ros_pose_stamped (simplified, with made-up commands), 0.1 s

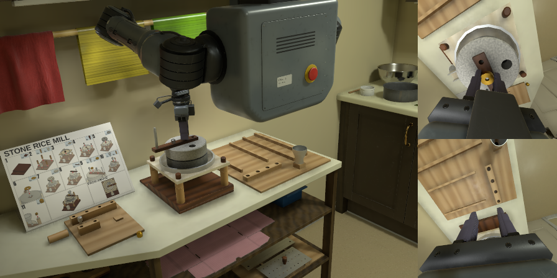R 385 -266 273, 0 0 -100, -99 15 0, 44. L 445 16 243, -1 -1 -100, -81 59 0, 29. Base. Camera -748 723 776, 77 -52 -37, -58 -81 -6
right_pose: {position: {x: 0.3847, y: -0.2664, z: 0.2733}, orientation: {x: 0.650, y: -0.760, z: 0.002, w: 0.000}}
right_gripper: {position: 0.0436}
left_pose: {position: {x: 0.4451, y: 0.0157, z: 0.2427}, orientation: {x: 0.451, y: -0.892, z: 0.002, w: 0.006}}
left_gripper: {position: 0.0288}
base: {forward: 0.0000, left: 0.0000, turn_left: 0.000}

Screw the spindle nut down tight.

right_pose: {position: {x: 0.3844, y: -0.2663, z: 0.2728}, orientation: {x: 0.650, y: -0.760, z: 0.002, w: 0.000}}
left_pose: {position: {x: 0.4445, y: 0.0164, z: 0.2422}, orientation: {x: 0.234, y: -0.972, z: 0.000, w: 0.007}}
left_gripper: {position: 0.0000}
